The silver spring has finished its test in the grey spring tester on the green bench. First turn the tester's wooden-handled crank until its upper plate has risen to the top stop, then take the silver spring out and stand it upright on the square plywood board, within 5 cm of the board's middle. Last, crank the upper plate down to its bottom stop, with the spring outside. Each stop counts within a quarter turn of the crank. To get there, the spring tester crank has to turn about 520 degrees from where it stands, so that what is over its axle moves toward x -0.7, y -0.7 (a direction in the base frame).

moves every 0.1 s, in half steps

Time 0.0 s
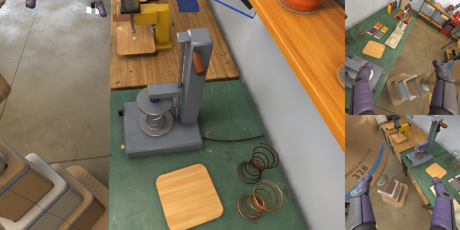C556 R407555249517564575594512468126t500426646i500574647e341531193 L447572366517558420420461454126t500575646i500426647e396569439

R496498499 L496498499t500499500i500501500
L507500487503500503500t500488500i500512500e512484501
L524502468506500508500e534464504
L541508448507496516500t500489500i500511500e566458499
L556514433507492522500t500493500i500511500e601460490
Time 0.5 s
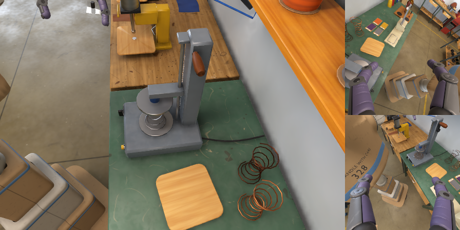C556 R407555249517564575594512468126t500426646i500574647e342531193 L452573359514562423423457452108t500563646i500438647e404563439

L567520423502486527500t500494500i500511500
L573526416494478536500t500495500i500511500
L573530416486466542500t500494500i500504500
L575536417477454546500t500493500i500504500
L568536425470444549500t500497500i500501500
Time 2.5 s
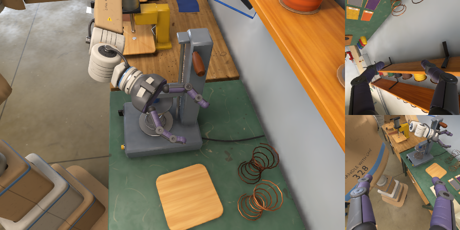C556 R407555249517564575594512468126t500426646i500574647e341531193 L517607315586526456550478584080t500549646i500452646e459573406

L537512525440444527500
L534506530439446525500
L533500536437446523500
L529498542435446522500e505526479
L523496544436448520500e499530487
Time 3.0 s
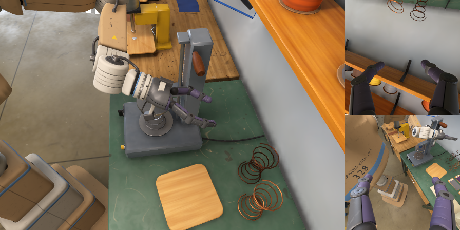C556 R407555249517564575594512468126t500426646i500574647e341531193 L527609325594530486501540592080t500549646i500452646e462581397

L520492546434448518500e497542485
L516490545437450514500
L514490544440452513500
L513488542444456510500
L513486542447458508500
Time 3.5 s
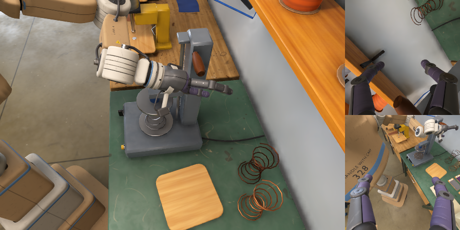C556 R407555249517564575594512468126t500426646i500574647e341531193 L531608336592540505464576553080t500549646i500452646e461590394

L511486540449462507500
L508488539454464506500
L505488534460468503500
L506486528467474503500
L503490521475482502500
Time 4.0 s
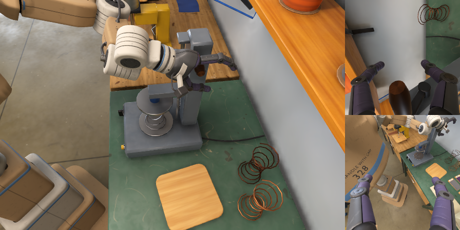C556 R407555249517564575594512468126t500426646i500574647e341531193 L534606347586550514450586501080t500549646i500452646e460593391

L500492516483486502500
L500490518490490500500
L499490520
L498492516
L498494508500500500500
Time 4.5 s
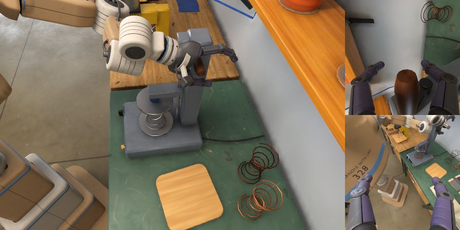C556 R407555249517564575594512468126t500426646i500574647e341531193 L535604351585551516449586493080t500549646i500452646e459594392

hold
hold
hold
hold
hold
L492492500
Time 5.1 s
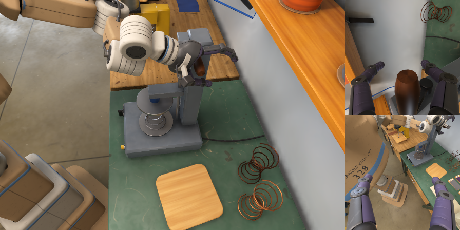C556 R407555249517564575594512468126t500426646i500574647e341531193 L535604351584551516449586493080t500549646i500452646e459594392

L490492500
hold
hold
hold
L496496499t500480500i500518500
Lt500481501i500523502
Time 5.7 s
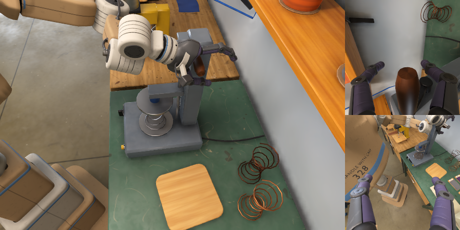C556 R407555249517564575594512468126t500426646i500574647e341531193 L534604351584551516449586493074t500545646i500455647e459593393

Lt500482501i500533494
Lt500484500i500532491
Lt500484499i500531488
Lt500488499i500528484
Li500526481
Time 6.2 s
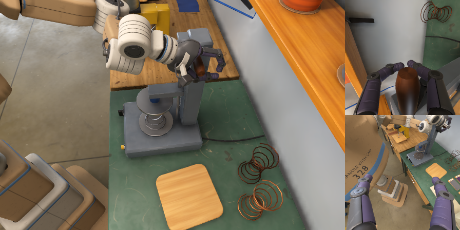C556 R407555249517564575594512468126t500426646i500574647e341531193 L534604351584551516449586493000t500517646i500500636e459593393

Li500522480
Li500515482
Li500512483
Li500509484
Li500507485
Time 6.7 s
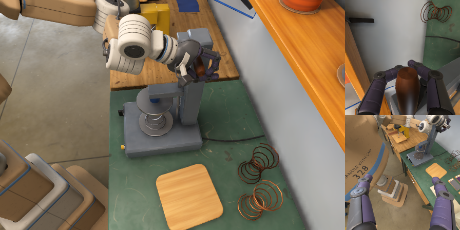C556 R407555249517564575594512468126t500426646i500574647e341531193 L534604351584551516449586493000t500519647i500517617e459593393

L492496498i500505485
L479502495t500496499i500503487
L461510493500500502500t500497498i500501489
L446530494499500506500t500496497
L442552495500500510500
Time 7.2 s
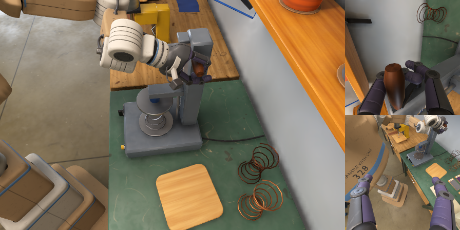C556 R407555249517564575594512468126t500426646i500574647e341531193 L528607350584552515448585492000t500513645i500521600e459589397

L450582495499500514500t500498498i500501494
L472602496499500514500t500499498i500502493
L501598496498502510500i500503492
L525586498499502506500t500499498i500504495
L540574505501500504500t500498498i500504499e420640410
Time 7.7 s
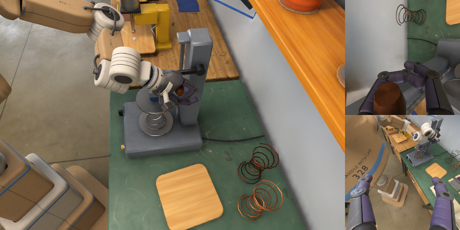C556 R407555249517564575594512468126t500426646i500574647e341531193 L523630348578562512439579491000t500511642i500522593e452605392

L560554518504496501500t500498498i500503504e417620399
L581548525t500497498i500501508e439578398
L587536522501496504500t500497497i500499505
L596506522500498498500t500497497i500498502
R492496506 L597464522500500492500i500498499
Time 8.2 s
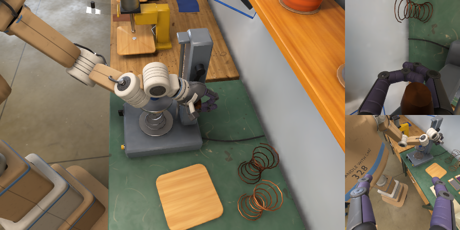C556 R408556248517564575594513468126t500426646i500574647e342531193 L543641352578560515440580492000t500508638i500523599e440623370

L584426517500500490500t500500498
L561396512500500490500t500500498i500499499
L533384508502500490500t500501498
L503380503502500492500t500498497
L470384497499500494500t500495496
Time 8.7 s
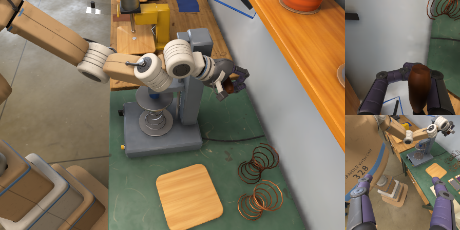C556 R407555249517564575594512468126t500426646i500574647e341531193 L557617354585550516450586493000t500509635i500520603e451613368

L434398493499500496500t500491495i500502490
L401424483t500488493i500505481
L380464479i500509477
L370514478500500510500t500497497
R492498500 L388542489499500514500t500502501i500505486
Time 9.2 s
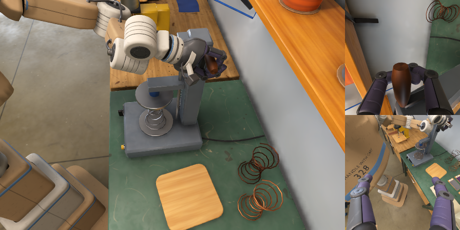C556 R406555249517564575594512468126t500426646i500574647e340532192 L535603351586548516452588493000t500498628i500520597e459593394

L410572488498500518500t500506505i500502490
L437596490498500518500t500506506
L467612492498500518500t500503503
L499608496497502514500
L527594498498502508500
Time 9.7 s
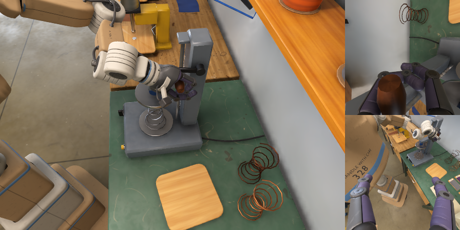C556 R407555249517564575594512468126t500426646i500574647e341531193 L523626349578561514440579491000t500505634i500521590e454600396

L546580504501500504500e418640401
L570562518e420616383
L593556525505492507500e448570385
L583544521502496509500
R505498503 L556518515502498502500
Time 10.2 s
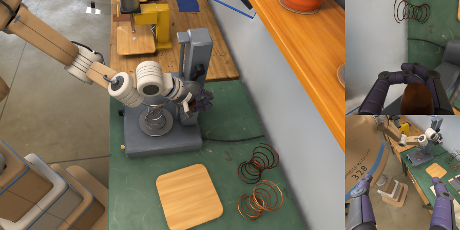C556 R408556248517564575594512468126t500426646i500574647e342531193 L538640351578561514439579491000t500505634i500522589e439623373

L532498512t500500498
R485496505 L516492510t500502498
L506492508500500500500t500503499
Lt500502498
Lt500498497
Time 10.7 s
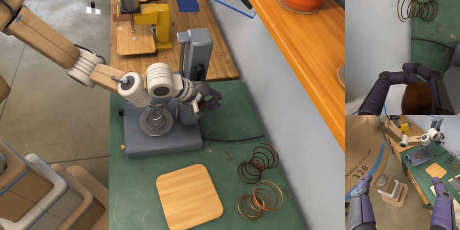C556 R406555248517564575594512468126t500426646i500574647e341531193 L543640352579559515441580492000t500508632i500522588e440623370

Lt500495496
Lt500492497
Lt500497504i500499510
L490494500t500553517i500461553
L474490488t500572513i500420558
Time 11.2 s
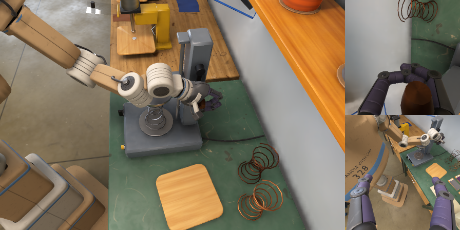C556 R407555249517564575594512468126t500426646i500574647e341531193 L543640352579559515442581492000t500511638i500520602e440623370

L474494463497500505500t500574500
L486504437495498503500t500532495
L481524424487494501500t500497500i500475499
R496498499 L462552424476492499500t500484505
L441568437466490496500t500486503
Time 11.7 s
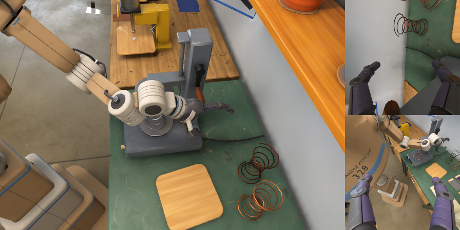C556 R407555248517564575594512468126t500426646i500574647e341531193 L537646336578561511441579481110t500568644i500441647e439623363

L424570456462488495500
L411568469460486497500
L406562480460486497500
L404556490458486494500
L402550500456484494500e392522531
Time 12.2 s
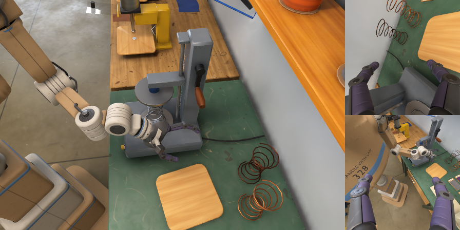C556 R407555249517564575594512468126t500426646i500574647e341531193 L514664327580560498449567446105t500561646i500440647e412634362

L399542512456484494500
L397534519458486494500
L397526530456486494500
L396518540456486496500
L404508554458486496500
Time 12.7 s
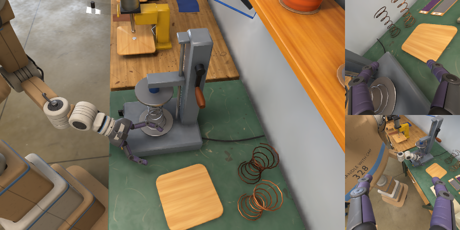C556 R406555249517564575594512468126t500426646i500574647e341531193 L489672331583554488460544419105t500561646i500440647e381633376

L406496569458486494500
L422480583459486493500
L442466591462488495500e447436595
L468454595466490496500e472436596
L490444598470490495500e487434591
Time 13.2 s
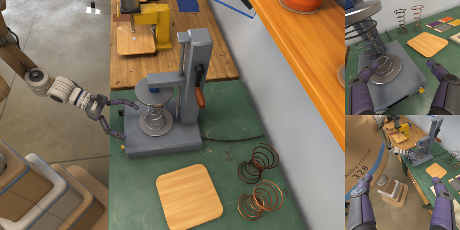C556 R406555249517564575594512468126t500426646i500574647e342531193 L468666354588544479473508404105t500561646i500440647e363617400

L508446590481492496500e501442576
L518450574e512454562
L520458556e515464549
L516468539500500500500e515474534
L509480523
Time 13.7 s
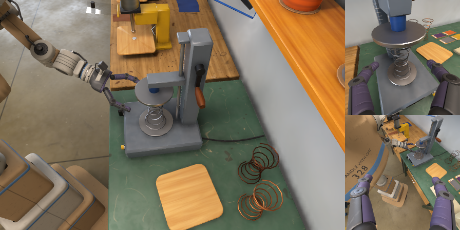C556 R407555249517564575594512468126t500426646i500574647e342531193 L472654372589541478476500403105t500561646i500440647e365604416

L502492509
hold
hold
hold
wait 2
L500500502
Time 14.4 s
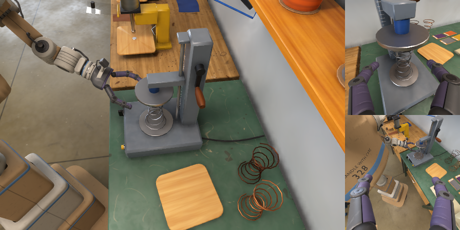C556 R407555249517564575594512468126t500426646i500574647e342531193 L472654373589541478476500403105t500561646i500440647e366604417

hold
L500498502
hold
hold
L519508496t500495500i500505500
L541518491
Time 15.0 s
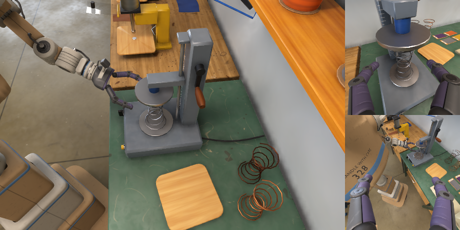C556 R406555249517564575594512468126t500426646i500574647e342531193 L474655373589540478476500403103t500560646i500440647e368605416

L558526487i500505500
L563528484t500498500i500505500
L550522487t500498500i500505500
L530512493
L513504497t500497500
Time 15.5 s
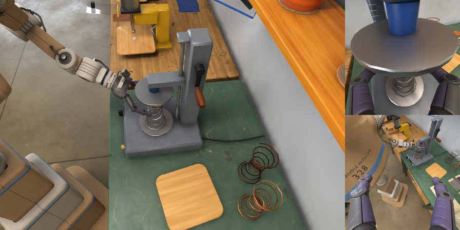C556 R407555249517564575594512468126t500426646i500574647e342531193 L489662370589540478476500403090t500555645i500448646e380615413

Lt500499501i500504501
Lt500493501i500512500
Lt500499500i500503500
Lt500496500i500504500
Lt500491500i500505500
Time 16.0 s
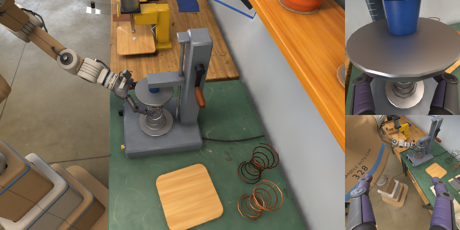C556 R407555249517564575594512468126t500426646i500574647e342531193 L489662370589541478476500403079t500551646i500455647e381616413

Lt500489500i500505500
Lt500490500i500505500
Lt500505500i500501500
Lt500502500i500506500
Lt500498500i500512499
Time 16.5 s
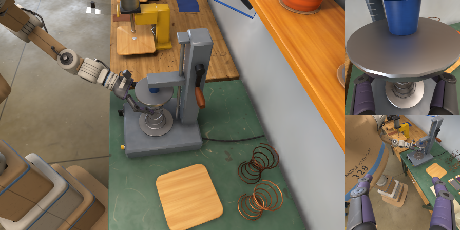C556 R407555249517564575594512468126t500426646i500574647e342531193 L489662370589541478476500403069t500546646i500460647e381616413

Lt500491499i500515498
L498496502t500491499
L498490502t500489499i500514498
L497484497
L492484480
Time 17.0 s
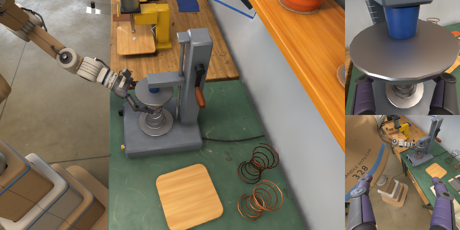C556 R407555249517564575594512468126t500426646i500574647e342531193 L489660369589541478476500403065t500544646i500462647e381615413

L489486460
L490488436
L498490420
L511494406
L527494400
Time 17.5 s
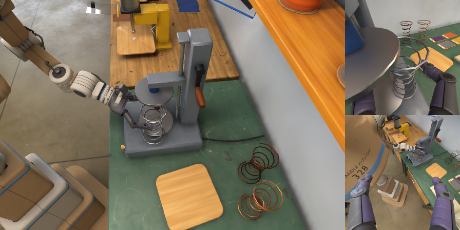C556 R407555249517564575594512468126t500426646i500574647e342531193 L490659349589541479476500403065t500544646i500462647e381625400

L542496399500504500500e554548418
L551496405500508500500e568536429
L557496414500510500500e570526438
L561498413498510500500e575520439
L562502416500510500500
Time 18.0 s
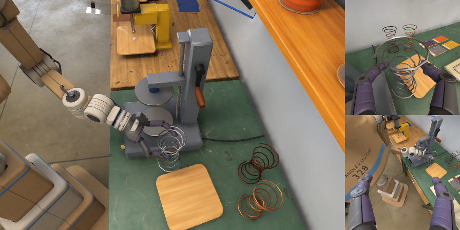C556 R407555249517564575594512468126t500426646i500574647e341531193 L506659323587540472470500405065t500544646i500462647e397634380

L562510418500512500500
L557522421500510500500
L553532422500508500500
L539542437
L522546460498502502500
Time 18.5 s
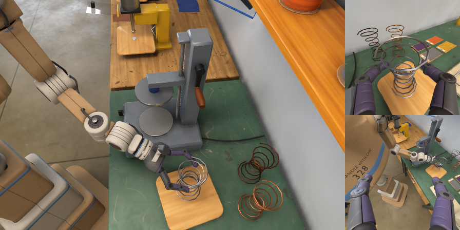C556 R407555248517564575594512468126t500426646i500574647e341531193 L520668303585540467464501407065t500544646i500462647e414634363

L509544479
L502538490
L498524498
L498514502
hold
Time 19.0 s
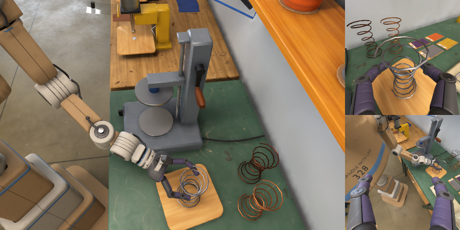C556 R407555248517564575594512468126t500426646i500574647e341531193 L521676300585540466463500407065t500544646i500462647e417633358

hold
L498498502
hold
Lt500493500i500511499
Lt500498500i500504500
L497496503t500501500i500499500
L495496503t500503500i500497500
L493496505t500505500i500495500
L486492507t500510500i500487500
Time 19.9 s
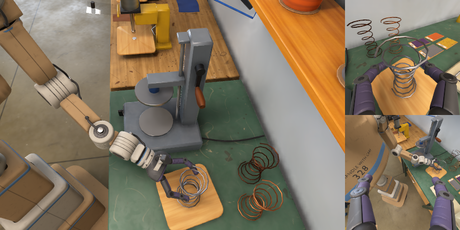C556 R407555248517564575594512468126t500426646i500574647e341531193 L520676301585541466463500407074t500548646i500458647e417633358

L477486509502500500500t500506500i500489500
L461480516510502500500t500502500i500493500e477508530
L445470524518506500500e466508541
L442450536531508499500e465506543
L449432544541510501500
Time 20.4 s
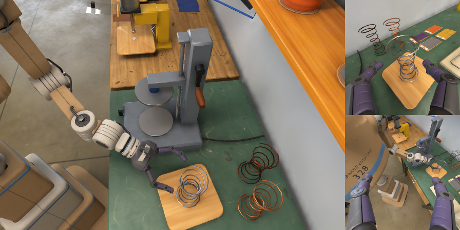C556 R407555249517564575594512468126t500426646i500574647e341531193 L508667307583547470459516410086t500552646i500449647e409635367

L478424542547512502500
L513422540549512503500
L541426538549512501500
L551434538547512501500e592476503
L556440542547512502500e599466508
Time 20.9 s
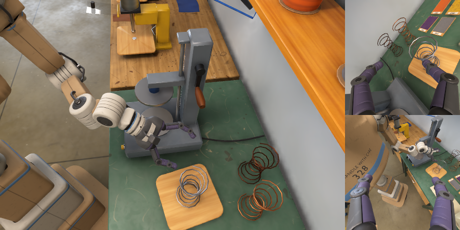C556 R407555248517564575594512468126t500426646i500574647e341531193 L514649318580558484449551431086t500552646i500449647e421632372

L558448544547510503500
L558454550547510501500
L559460557547512503500
L557468562547512503500
L554476570547512503500
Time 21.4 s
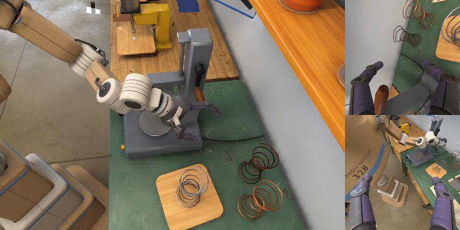C556 R407555249517564575594512468126t500426646i500574647e341531193 L531639334578563503442574465086t500552646i500449647e440622376

L545486572543510502500
L534496567534508502500
L523500559527506500500
L512504546518506500500
L506502536510504500500
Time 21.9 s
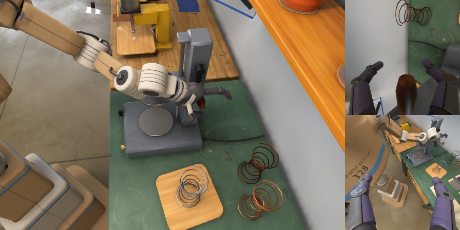C556 R407555249517564575594512468126t500426646i500574647e341531193 L539639350577562514439579490086t500552646i500449647e443619382

L502502525506502499500
L501500513
L499498506
hold
L496496499
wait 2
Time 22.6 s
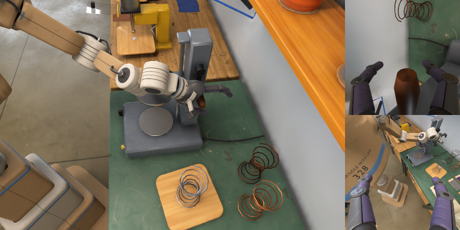C556 R407555249517564575594512468126t500426646i500574647e341531193 L539640352578561515439579492086t500552646i500449647e442619383

L496494499
hold
hold
L496496499
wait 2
Lt500478500i500520500
Lt500480501i500527501
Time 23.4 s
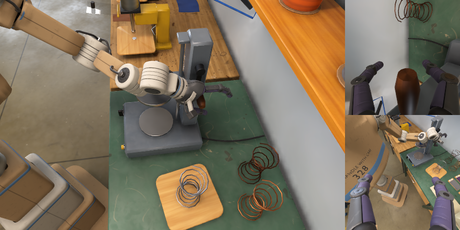C556 R407555249517564575594512468126t500426646i500574647e341531193 L539640352578561515439579492080t500548646i500452647e442619383

Lt500481501i500534495
Lt500484500i500533491
Lt500484499i500531488
Lt500486499i500529485
Li500526481
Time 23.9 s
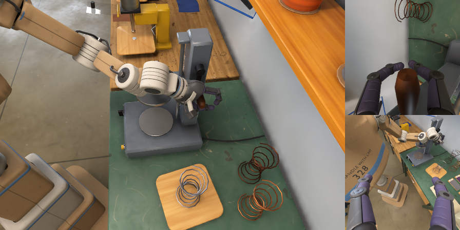C556 R407555249517564575594512468126t500426646i500574647e341531193 L539640352578561515439579492002t500518646i500500637e442619383

Li500522481
Li500515482
Li500512483
Li500510484
Li500508485
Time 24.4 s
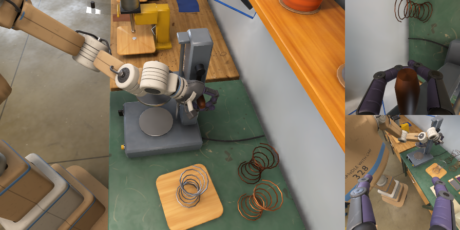C556 R407555249517564575594512468126t500426646i500574647e341531193 L539640352578561515439579492000t500520647i500516620e442619383

L494496501i500506485
L476496497i500504486
L456494494500500502500t500496498i500502487
L438478492t500496498i500500491
L427456489500498502500t500497497i500500493
